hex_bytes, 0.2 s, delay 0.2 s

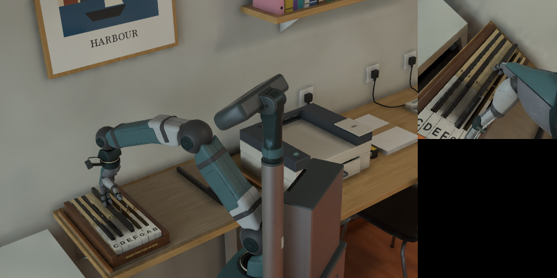R -372 1120 1693, 30 82 -50, -44 58 69, 96, tips 15 -36 106, 23 130 107, 3 130 108. Base. Camera 1233, -2 47 88, 100 5 0

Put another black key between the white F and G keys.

7F980380580B8077FA0008008008007F37FC80080D7FB7FF800800800
